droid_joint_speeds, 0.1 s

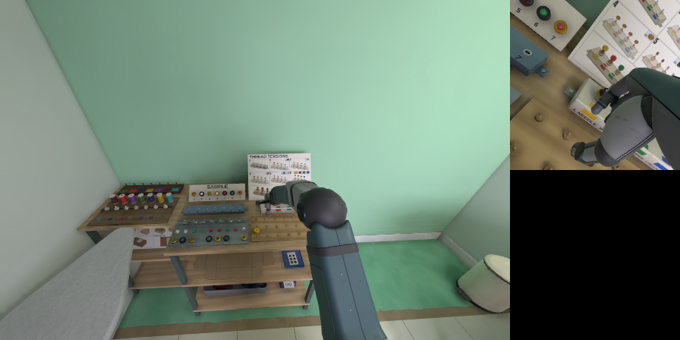R joints -13 43 87 12 8, 709 170 91, 0 9 -100, 99 11 1, 29, tips 15 16 124, 15 78 125, 6 43 74. Torso joints 610. Camera 29 180 764, 85 7 -52, 8 -100 0

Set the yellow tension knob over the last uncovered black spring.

[-0.13, -0.08, 0.29, -0.22, -0.54, 0.69, 0.000, 0.000, 0.000, 0.000, 0.000, 0.000, 0.000, 0.000, 0.000, 0.000]
